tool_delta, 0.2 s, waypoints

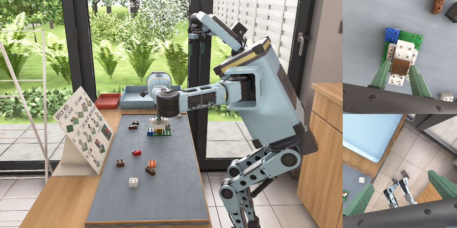R 164 335 1953, 0 100 0, 70 0 71, 110. L -65 586 1462, 0 100 -1, -7 1 100, 39. Base. Camera 1446, 0 36 93, 100 0 0

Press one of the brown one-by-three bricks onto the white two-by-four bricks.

R500500500 L502501480500500502500 B500500500
